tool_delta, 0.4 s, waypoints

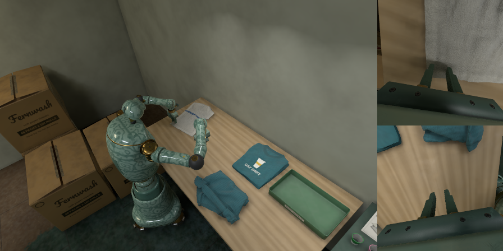R -72 1238 1133, -1 100 0, -82 -1 -57, 22. L -339 1391 1613, -1 100 0, 65 1 -76, 30. Base. Camera 1428, -10 67 74, 99 14 0

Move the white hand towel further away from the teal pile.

R500500500500500499500 L499500521500500500500 B500500500
